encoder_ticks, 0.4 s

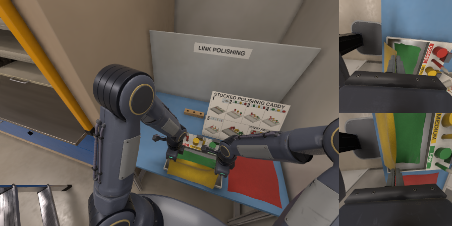R joints -20 35 -2 123 -34 33 -42, 361 -107 120, 0 0 -100, 100 1 0, 2. L joints -38 37 -24 123 -10 29 117, 358 108 121, 0 0 -100, 100 1 0, 3. Torso joints 591. Base. Camera 49 26 785, 65 22 -73, 32 -95 0
1821,2447,2021,3442,1661,2426,1566,2,1620,2473,1778,3444,1930,2379,3383,3,591,0,0,2048

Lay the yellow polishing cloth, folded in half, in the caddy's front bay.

1844,2496,2018,3390,1657,2421,1546,0,1660,2521,1791,3392,1939,2374,3358,6,591,0,0,2048
